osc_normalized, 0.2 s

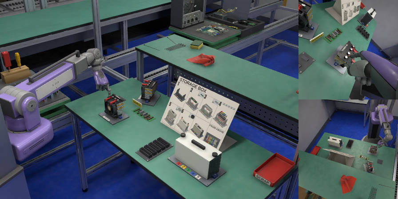R 613 -23 154, 6 30 -95, -27 -91 -31, 0, tips 33 78 95, 29 110 116, 5 29 74, -8 26 69, -19 28 64. Base. Camera -744 -1216 1165, 73 45 -52, 53 -85 0

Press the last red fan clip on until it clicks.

[0.000, 0.008, -0.027, 0.000, 0.000, 0.000, 1.00, 0.000, 0.000, 0.000, 0.000, 0.000, 0.000, 0.000, 0.000, 0.000, 0.000, 0.000, 0.000, 0.000, 0.000, 0.000, 0.000, 0.000, 0.000]
